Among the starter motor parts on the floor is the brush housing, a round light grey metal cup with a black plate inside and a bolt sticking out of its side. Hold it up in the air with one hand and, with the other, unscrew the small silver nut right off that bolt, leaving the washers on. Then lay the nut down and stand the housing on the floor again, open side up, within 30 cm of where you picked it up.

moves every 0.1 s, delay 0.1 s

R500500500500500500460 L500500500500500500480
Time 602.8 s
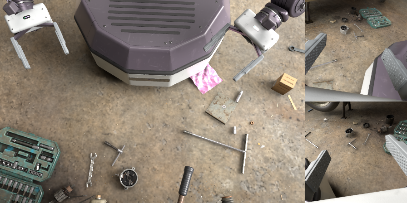C573 R426669333539536415409497458104e375588410 L546660325428537441437502578104e631584388

R502500492502501500460 L495500496500501499500
R505500480506504501460 L487500488501502498500
R508500467510507502460 L479499480502503497500
R511501461512508502460 L474499476503504496500
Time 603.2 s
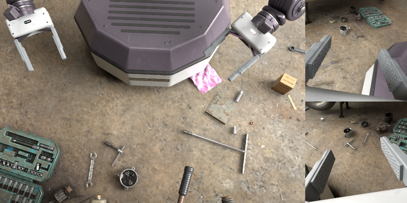C573 R427669327535541416408498461081e375588408 L542660322428539443439502579084e631585386

R513501455514508502468 L471500473504504495500
R514501453515509502500 L469500471504505495500
R513501452515510502500 L468499469504505495500
R514501452516510502500 L467499469504505494500
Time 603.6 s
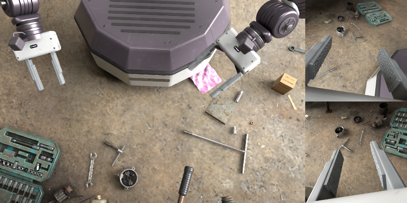C573 R433670308523557422404502473045e376592399 L530661310427546450444502583084e626592378

R513500453516509502500 L467499469504505494500
R513499452515509502500 L467499469503505495500
R513500453516510502500 L467499469503505495500
R514500454516510502500 L468500469504505494500
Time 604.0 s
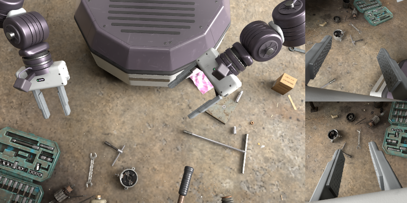C573 R439671288512574433401504487045e381601382 L516661297428554457450502587084e618600364

R512499454515510503500 L469499470504505494500
R512500457515509503500 L470499472503505495500
R512499462514508502500 L473499476503504496500
R511499468512507501500 L477498479503503496500
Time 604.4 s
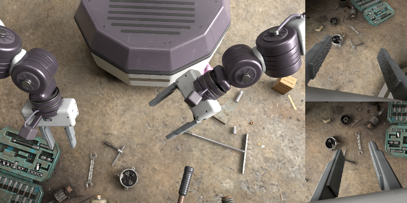C573 R444671269500586449400502502045e396607356 L503661285429561465457501590084e606605347

R508499481508504501500 L486498486502502497500
R504499493 L494499494
R501500500
R500500501501500500500 L500499501
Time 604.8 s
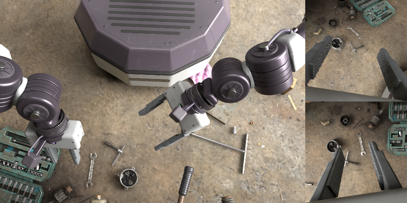C573 R446670262497590457400500507045e408608342 L498661280430565469459500591084e599605338

hold
hold
R500500501 L500500500
R500503501e502506502 L500503500e500503499
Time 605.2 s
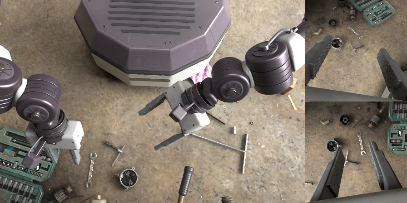C573 R447671262497591458400500507045e409608341 L498660280430564468459500591084e599605338

R500508501e502511502 L500508500e500509499
R500514501e501516500 L500514500e500515500
R500519500e500519499 L500519500e499520500
R500524500e499522500 L500524501e499523501
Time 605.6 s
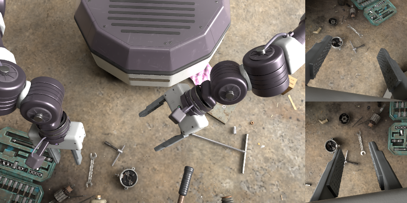C573 R447675262497591458400500507045e409612342 L498665280430564468459500591084e599608338

R500527500e499523501 L500527501e498525501
R500524500e500523501 L500525500e499523500
R500521500e500522500 L500521500e499521500
R500520500e500521500 L500519500e500521500
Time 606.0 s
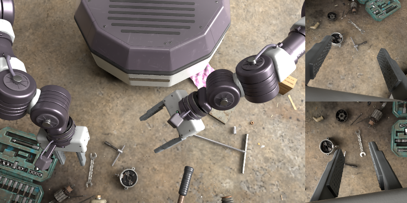C573 R447686262497591458400500507045e409621342 L498676280430564469459500591084e598618338

R500521500e500521500 L500520500e500522500
R500519500e500521499 L500520500e500521499
R500519500e500521499 L500520501e500521500
R500520500e500521500 L500520500e500521500
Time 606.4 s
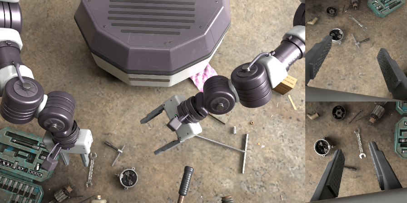C573 R447695262497591458400500507045e409630342 L498685280430564469459500591084e598627338

R500520501e500522500 L500520500e500522500
R500521501e500522500 L500521500e499522500
R500520500e500521500 L500520500e500521500
R500521500e500521500 L500521501e500521500
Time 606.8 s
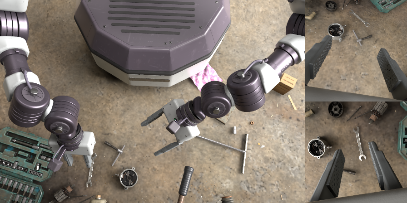C573 R447704262497591458400500507045e409639342 L498694280430564468459500591084e598636338

R500519500e500521499 L500519500e500521499
R500520500e500522500 L500520500e500522500
R500520500e500522500 L500520500e500522500
R500517500e501522499 L500518501e500521499
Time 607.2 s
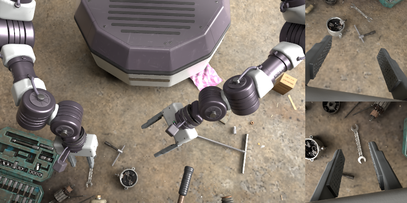C573 R447712262497591458400500507045e409648342 L498702280430564468459500591084e598644338

R500511500e501519498 L500512500e501517498
R500505500 L500505500
hold
hold
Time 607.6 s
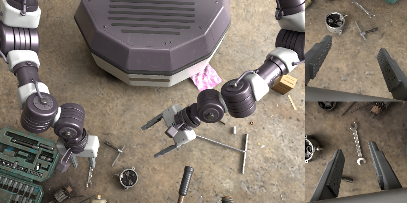C573 R446717262497591458400500507045e409655342 L498707280430564468459500591084e599651338

hold
L500500500
hold
L499501497
L494505488
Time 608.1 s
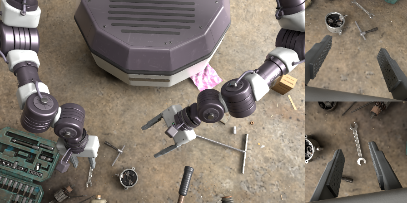C573 R447717262497591458400500507045e409655342 L498707280430564468459500591084e599651338

L489510478
L484513470
L483514466
L484514467
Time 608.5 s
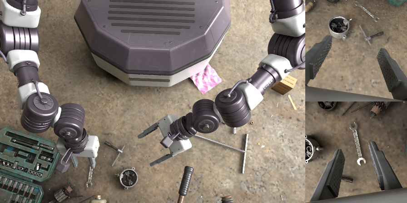C573 R446717262497591458400500507045e409655342 L494711272430564469459500591084e592652333

L486512472
L489509478
L492506483
L497503491
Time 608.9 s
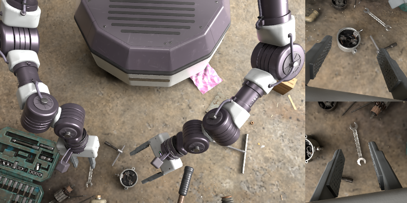C573 R447717262497591458400500507045e409655342 L488716260430564469459500591084e580652325

hold
hold
hold
L500500500
R500502501500500500474 L498502499
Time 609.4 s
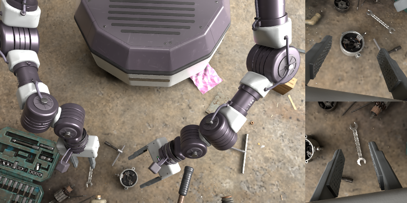C573 R447717262497591458400500507045e409655342 L487717258430564469459500591084e578651323

R501513502 L493510496
R501523502 L488518493499501500500
R501529503499501501500 L486523492
R501529503 L486523492500501500500
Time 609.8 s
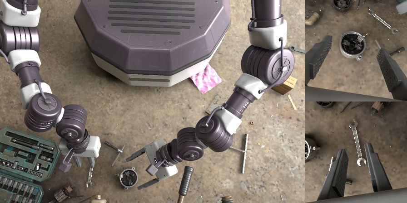C573 R447722263497591459400500507027e409655343 L484721256430564469459500591084e573652322

R501528503 L487522493500501500500
R500525502 L489520494
R501519501 L494517496
R500513501 L496511498
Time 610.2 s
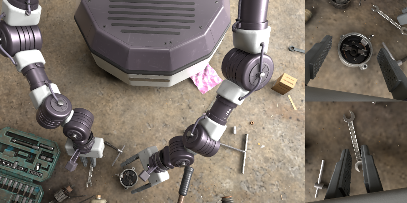C573 R447734263496591458400500508019e409656344 L479731253430564470461500592084e559652319

L498504499
hold
R500499500 L500499500
hold
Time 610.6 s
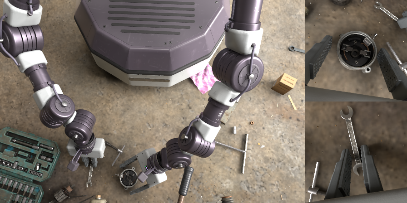C573 R447738264496590458400500508019e410657344 L478734252430564470460500592084e554651318

hold
R501500500
R501502500
R500503500
R500503500
R500499500
